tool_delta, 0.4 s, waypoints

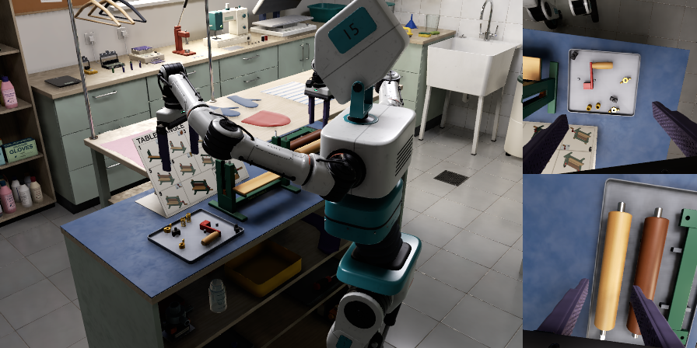R 230 781 2091, -1 100 0, -70 0 71, 64. L -256 633 1412, 0 100 0, -49 0 -87, 128. Base. Camera 922, -1 44 90, 100 2 0

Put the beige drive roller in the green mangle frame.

R499505610501499499500 L500500500 B500500500
